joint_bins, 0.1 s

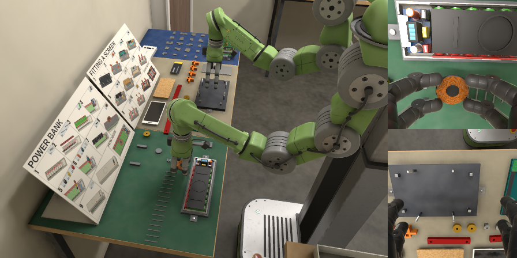R joints 21 -16 63 69 113 156 2, 447 -335 138, 0 0 -100, 0 100 0, 126, tips 18 -74 147, 18 74 147, -18 74 147, -18 -74 147. L joints -11 3 27 79 128 137 48, 500 116 53, 1 -1 -100, 1 100 -1, 26, tips 18 22 130, 18 -20 130, -18 -20 130, -18 22 131. Torso joints 757. Base. Camera 359 792 899, 11 -71 -69, -99 -16 1

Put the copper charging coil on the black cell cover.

128 128 128 128 128 128 128 255 128 128 128 128 128 128 128 128 128 128 128 128 134 114 134 139 125 132 119 22 128 128 128 128 128 128 128 128 128 128 128 128 128 128 128 128
